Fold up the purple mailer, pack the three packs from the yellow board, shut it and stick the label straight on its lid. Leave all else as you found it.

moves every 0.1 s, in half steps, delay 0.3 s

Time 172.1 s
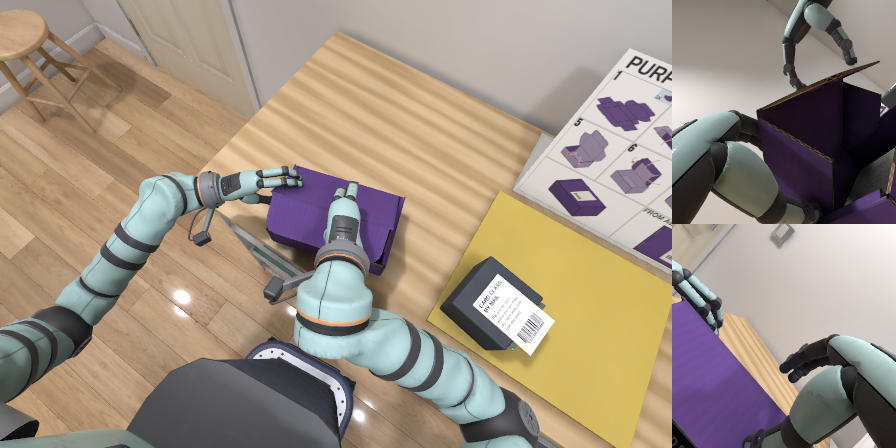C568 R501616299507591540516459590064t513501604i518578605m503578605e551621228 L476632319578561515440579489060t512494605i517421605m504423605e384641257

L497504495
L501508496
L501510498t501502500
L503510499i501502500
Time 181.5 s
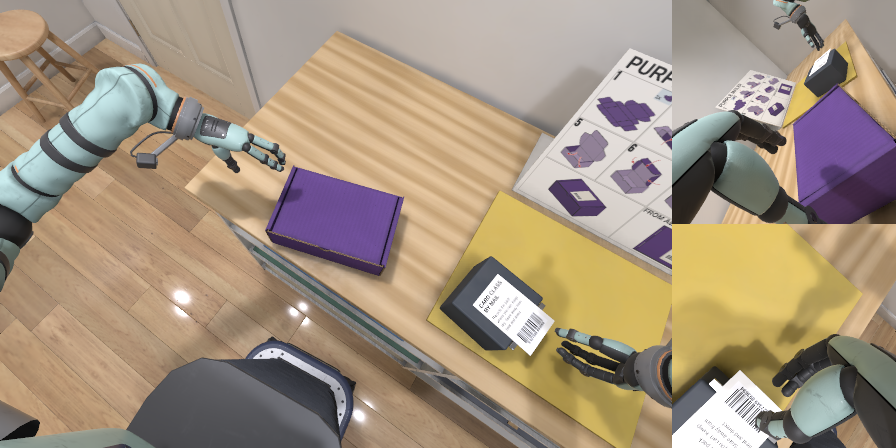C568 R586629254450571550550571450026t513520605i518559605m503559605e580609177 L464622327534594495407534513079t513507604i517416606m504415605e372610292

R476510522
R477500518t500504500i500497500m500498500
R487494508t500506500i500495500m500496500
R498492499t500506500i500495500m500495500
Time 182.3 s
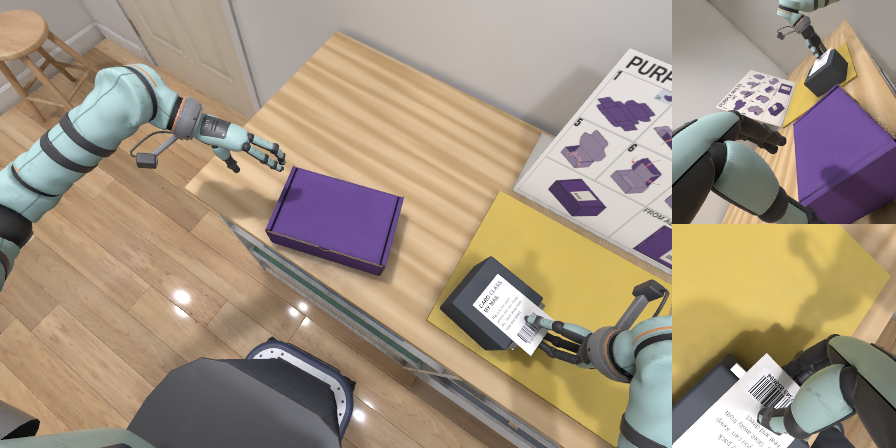C568 R581638259450571550550571450018t513524605i518555605m503556605e574618183 L464622327534594495407534513079t513507604i517416606m504415605e372610292

R504492495t500505500i500494500m500495500
R504494495t500505500i500494500m500495500
Rt500505500i500494500m500495500
R499498496t500505500m500495500
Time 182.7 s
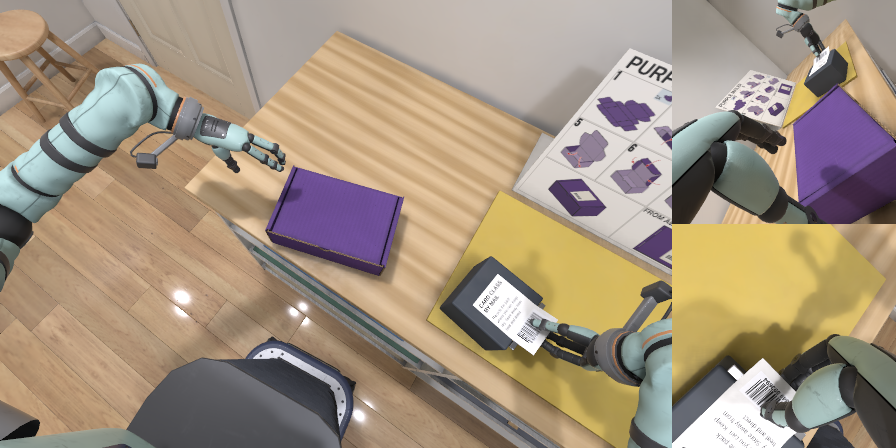C568 R582636259450571550550571450007t513530605i518549606m504550605e575617182 L464622327534594495407534513079t513507604i517416606m504415605e372610292

R499498497500498500500t500507497i500494498m500499499
Rt501515493i499490495m500497497
Rt502522489i499487493m500496496
Rt502521490
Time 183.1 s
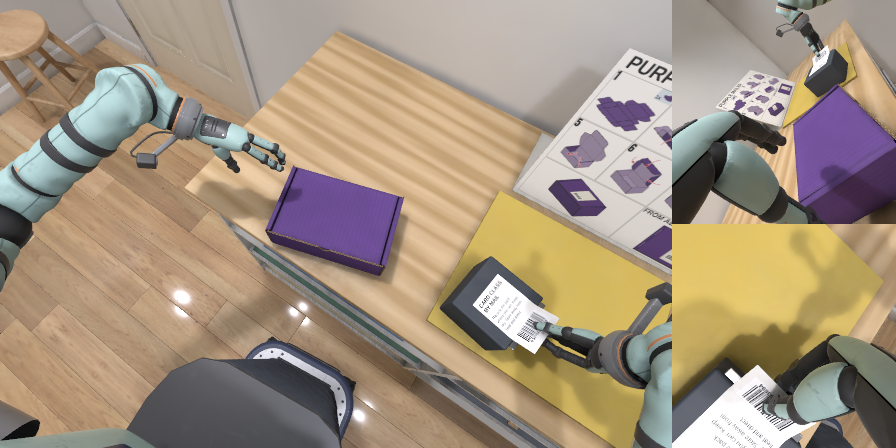C568 R582635258450571550550571450000t513533605i518544606m503544606e575616182 L464622327534594495407534513079t513507604i517416606m504415605e372610292

Rt502520491m501495498
hold
hold
R495484503
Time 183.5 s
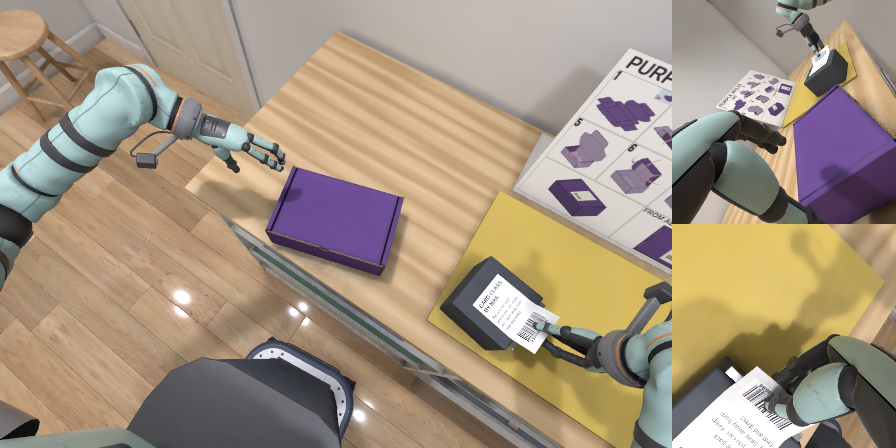C568 R582635258449571549550571450000t514535604i522542605m503544604e575616182 L464622327534594495407534513079t513507604i517416606m504415605e372610292

R487470508
R484460512i494487494
R481456515
R477454518
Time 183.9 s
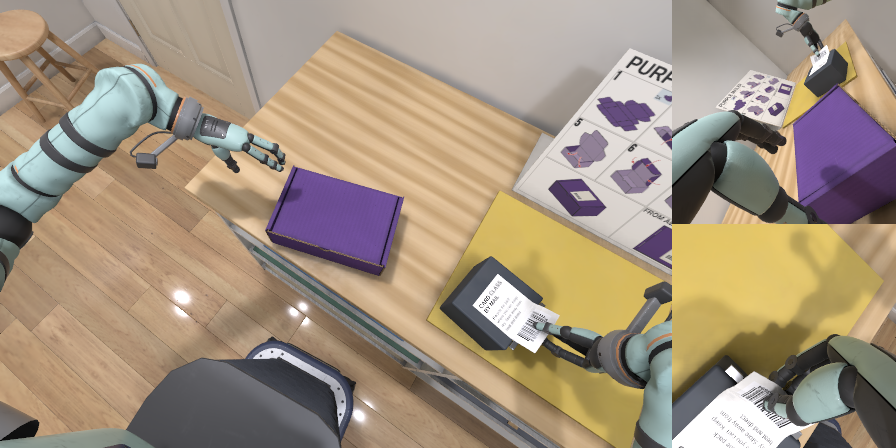C568 R582634259449571549550571450000t514535604i523542605m504543604e576615182 L464622327534594495407534513079t513507604i517416606m504415605e372610292

R477450520t506520491i500488495
R479446519e517462526
R481444515
R484442512
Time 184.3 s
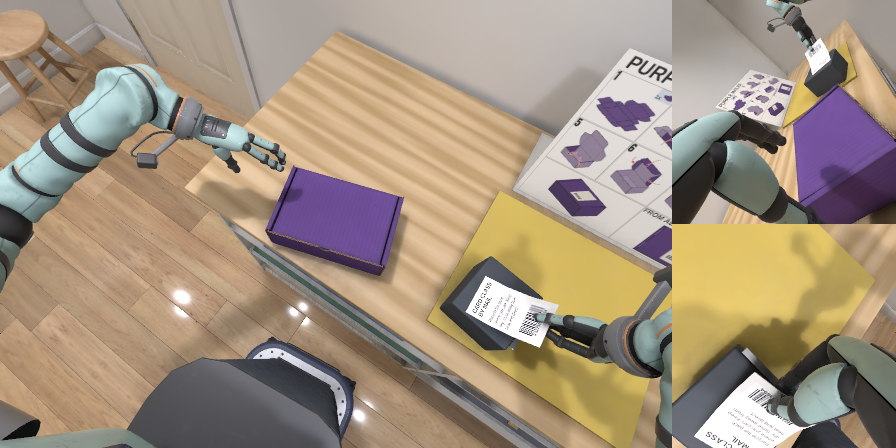C568 R578626262450571549550571450000t510535604i514542605m504544605e581607184 L464622327534594495407534513079t513507604i517416606m504415605e372610292

R482442511500504500500
R456462526500516500500
R424486541502530501500
R409496549502536501500e491494567
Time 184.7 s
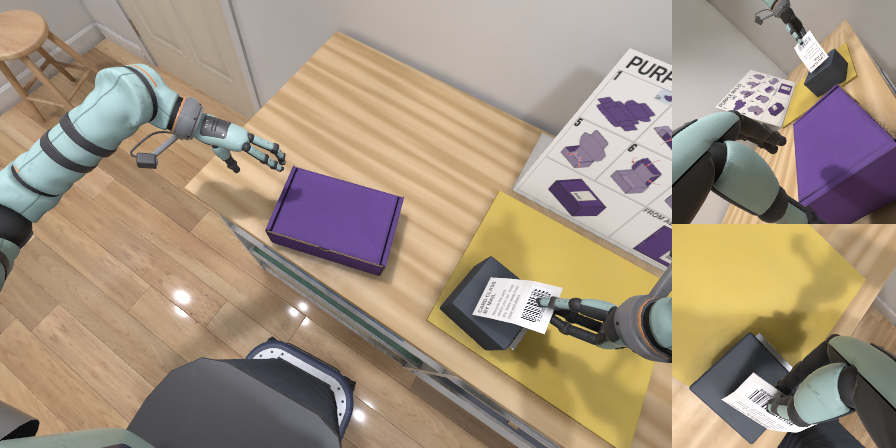C568 R574614266450571549551571450000t510535604i514542605m504544605e585597189 L464622327534594495407534513079t513507604i517416606m504415605e372610292

R408496551500538500500e486494577 L500498500499500502500t500496500i500500499m500502500
R408496551500538500500 L506500502503502509500t500491500i500505500m500508500
R408496551501536503500t508520491 L514500502508504519500t500488500i500508500m500512500
R411500549501536503500 L518500504511504525500t500489500m500512500
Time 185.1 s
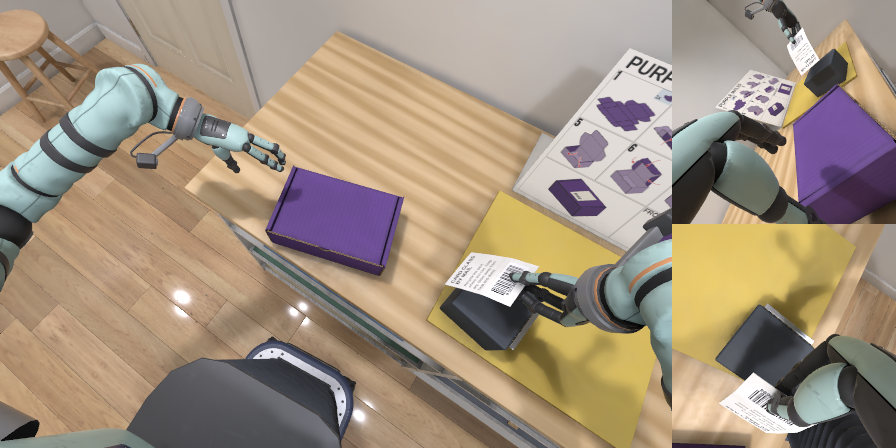C568 R560610275461571558540570441000t510535604i514542605m504544605e586591199 L464622327534594495407534513079t513507604i517416606m504415605e372610292

R411502547502536501500 L517500505510504526500t500488500m500512500
R414502546502536501500e452492584 L517502505509504526500t500489500i501505499m500511500
R414504546502534501500e445494581 L518502504509504524500t500495500i500508499m500505500
R416506545502532501500e440492577 L518502504509504524500t500496500i500509500m500504500
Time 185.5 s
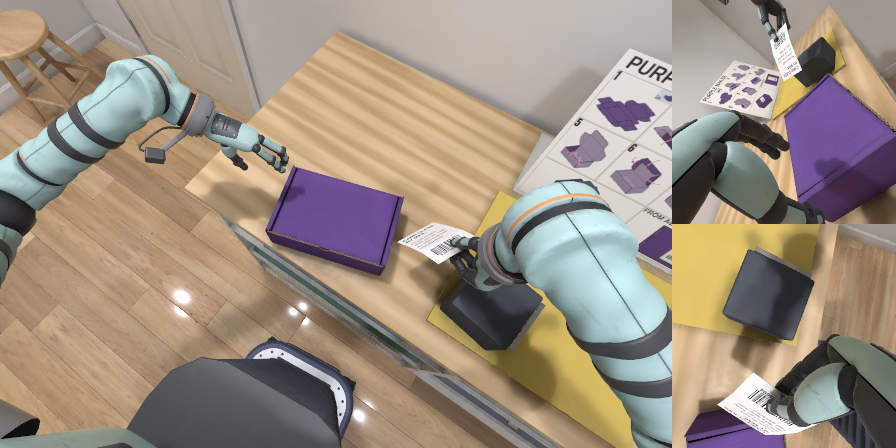C568 R540610287479571567521570432000t511535604i514542605m504544605e581587218 L466623328521598499404521516059t513496605i517424607m504425605e376605297

R416508545501534503500e435492572 L518502504511504525500t500501500i500498500
R418508545499534502500e428492567 L518502504511504525500t500490499i500502500m500506499
R419506543500532500500e423492564 L518500504509504524500t500499500i500502500m500501500
R419508543502532501500 L518502504509502524500t500499500i500503500
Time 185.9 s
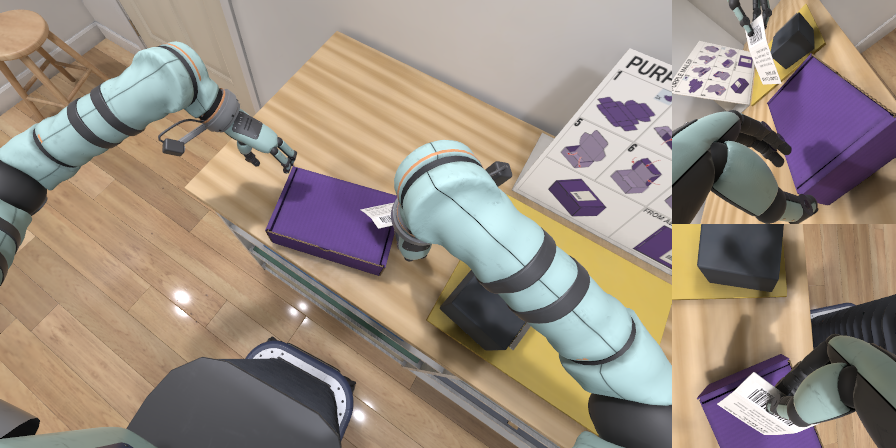C568 R522611298498571571503571429000t511535604i514542605m504544605e569584236 L470625330502600506402501520042t513487605i518431606m504434606e383599303

R423508543502530501500 L518502502509502524500t500502500i500502500
R452502525502518501500 L513498500506502514500t500502500i500503500
Lt500501500
hold
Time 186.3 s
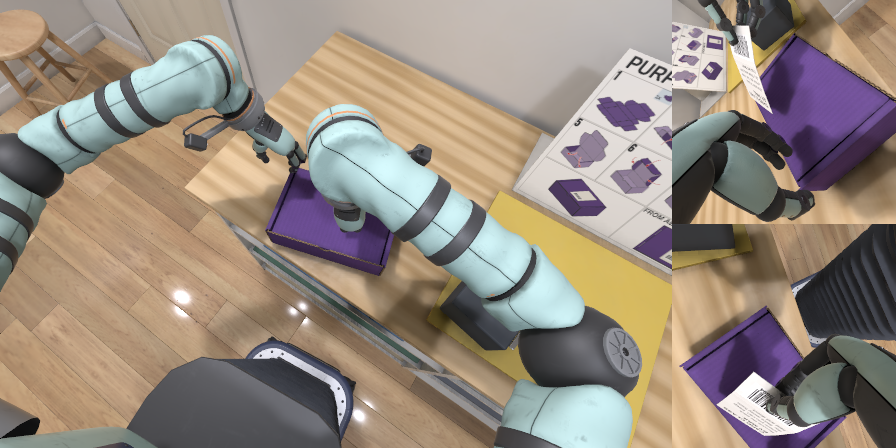C568 R505614308516571568485570430000t511535604i514542605m504544605e552581250 L473626331484598513404481522036t513484604i517433606m504437605e392594308

L501496496
R501498498
Rt509520491i502487494
R501500498500506500500
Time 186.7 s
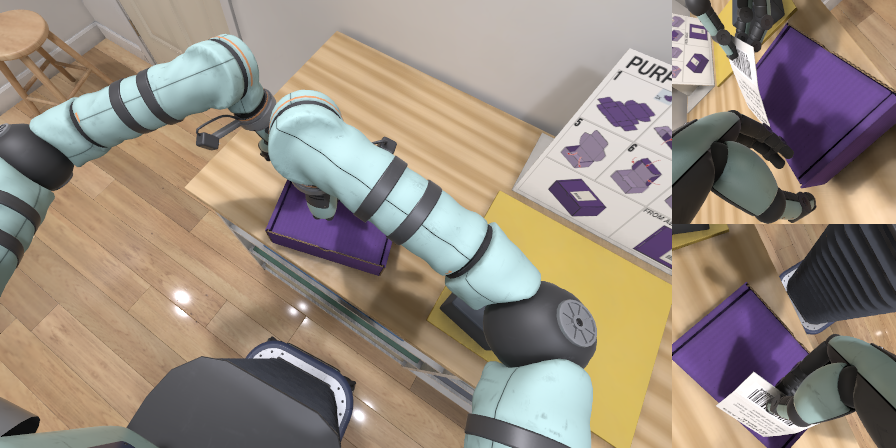C568 R499615312522571567479571432000t511535604i514542605m504544605e546580254 L474626332477596516406474522037t513485604i517435606m504436605e396592309

R504504495500514500500
R506508494501518498500i500489495m499494497
R506510494501520498500
R504506495499516497500
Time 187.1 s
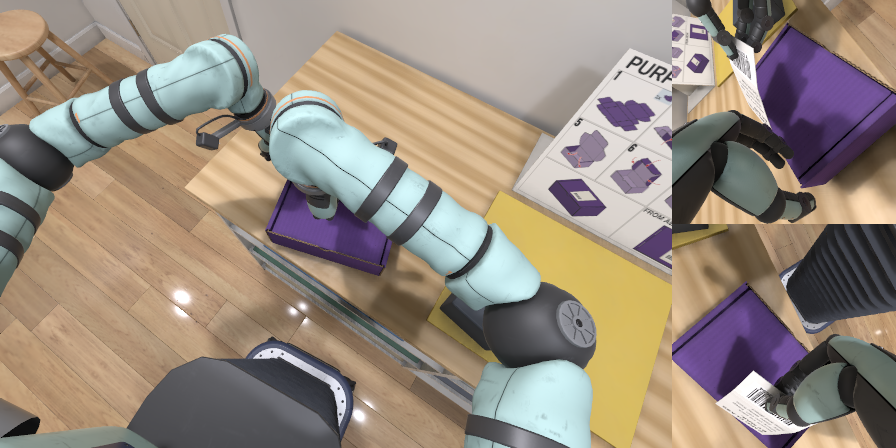C568 R499615312523571567478571433000t512535604i516542605m504544605e546580254 L474626332478596516406474522037t513485604i517436606m504436605e395592309

Ri500487494m500496498
R501498496t506519491m501498499
hold
Rt502520491i496491496
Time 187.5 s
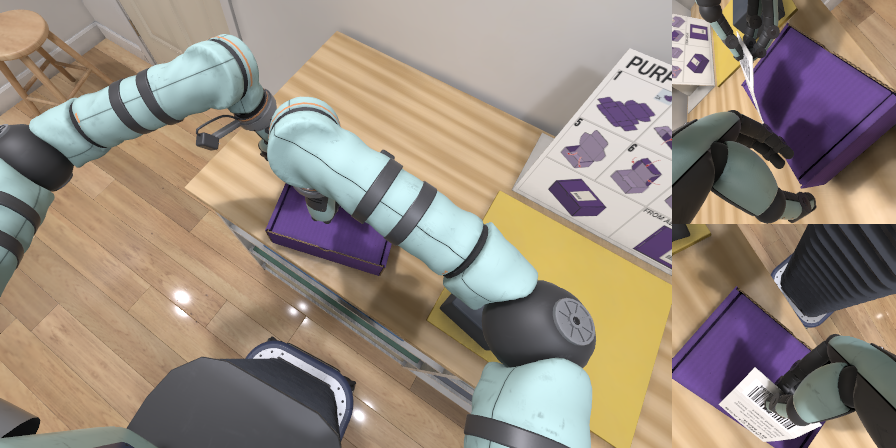C568 R500617311533571563470571436000t513536604i516543605m503543604e545579254 L474626332478596516406474522037t513485604i517436606m504436605e395592309

Rt501520491m500494497
hold
Rt502518492i496488495
R503496497
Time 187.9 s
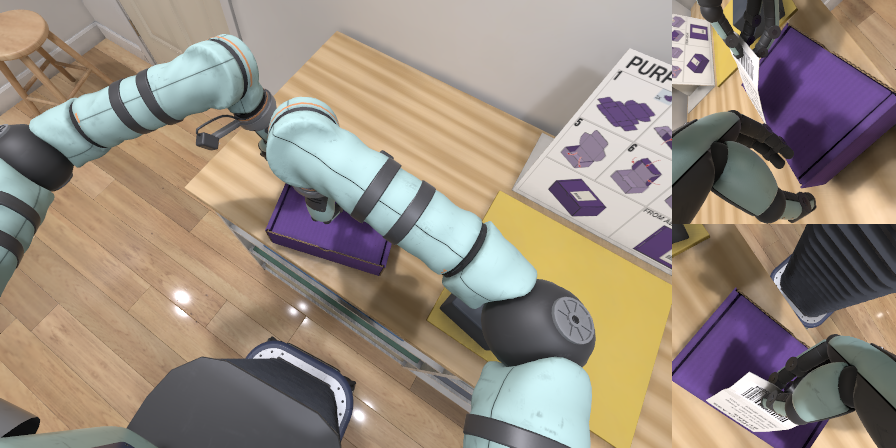C568 R500618311533571563470571436000t517535604i522542605m503545605e545579254 L474626332478596516406474522037t513485604i517436606m504436605e395592309

Ri497486494m501496498
hold
hold
R497502495499496496500t500519491i493490495m501495497
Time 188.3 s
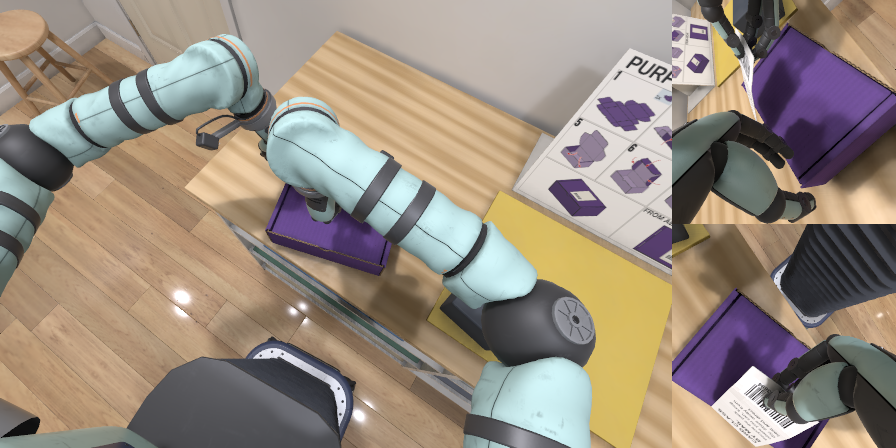C568 R501618311533571563470571436000t516537604i520544606m502544605e545579254 L474626332478596516406474522037t513485604i517436606m504436605e395592309

R494508492499490491500
R493510489497490491500i494489494m501494496
R493510489497490491500t503517492i498485493m501494497
hold
